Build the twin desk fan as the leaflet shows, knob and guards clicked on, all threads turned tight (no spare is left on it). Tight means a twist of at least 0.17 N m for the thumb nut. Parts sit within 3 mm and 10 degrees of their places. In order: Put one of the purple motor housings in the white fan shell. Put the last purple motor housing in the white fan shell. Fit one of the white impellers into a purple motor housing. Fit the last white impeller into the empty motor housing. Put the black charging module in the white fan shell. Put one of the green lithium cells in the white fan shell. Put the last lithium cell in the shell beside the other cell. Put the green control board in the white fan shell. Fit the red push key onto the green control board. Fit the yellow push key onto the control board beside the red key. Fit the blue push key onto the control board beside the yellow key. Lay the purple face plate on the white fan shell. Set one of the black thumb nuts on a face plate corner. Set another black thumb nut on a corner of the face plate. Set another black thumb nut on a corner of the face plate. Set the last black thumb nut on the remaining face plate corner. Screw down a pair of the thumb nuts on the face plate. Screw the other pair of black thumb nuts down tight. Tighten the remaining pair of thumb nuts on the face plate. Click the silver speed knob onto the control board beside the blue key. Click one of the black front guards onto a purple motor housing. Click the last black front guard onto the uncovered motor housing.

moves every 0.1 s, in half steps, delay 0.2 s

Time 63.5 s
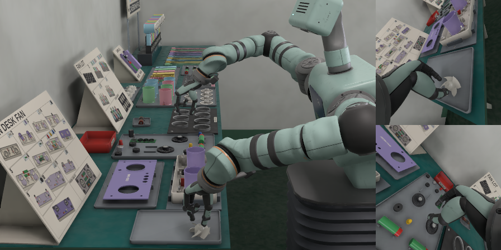C517 R493625686500600500400500504015t513520604i513559605m505537562e570576737 L500647530500600500572500430013t512479605i513442605m506463562e575576478

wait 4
L503496504
hold
hold
hold
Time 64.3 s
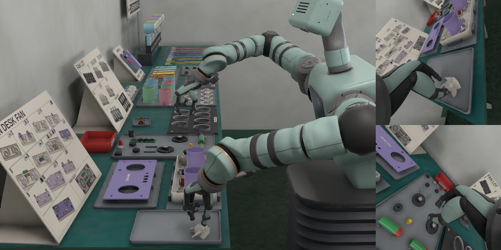C517 R493625686500600500400500504015t513520604i513559605m505537562e570576737 L500646530500600500572500430013t512479605i513442605m506463562e575576478

L501498503
L503500504
L503510504
L502520501
L502520501
